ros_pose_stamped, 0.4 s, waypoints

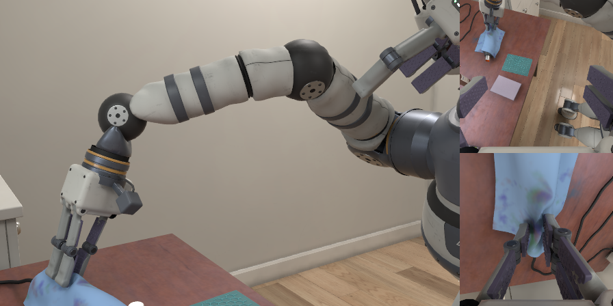R 635 -255 823, 39 -2 -92, 87 32 36, 18. L 336 41 1086, 19 -71 -68, -96 -29 4, 120. Camera 790 442 1130, -51 -84 -20, -85 52 -1
right_pose: {position: {x: 0.6353, y: -0.2552, z: 0.8227}, orientation: {x: 0.572, y: 0.796, z: 0.109, w: 0.167}}
right_gripper: {position: 0.0181}
left_pose: {position: {x: 0.3359, y: 0.0406, z: 1.0859}, orientation: {x: 0.740, y: -0.538, z: 0.311, w: 0.256}}
left_gripper: {position: 0.1200}

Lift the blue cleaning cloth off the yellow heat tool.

right_pose: {position: {x: 0.6330, y: -0.2561, z: 0.8230}, orientation: {x: 0.571, y: 0.798, z: 0.104, w: 0.164}}
right_gripper: {position: 0.0047}
left_pose: {position: {x: 0.3362, y: 0.0404, z: 1.0859}, orientation: {x: 0.740, y: -0.538, z: 0.311, w: 0.255}}
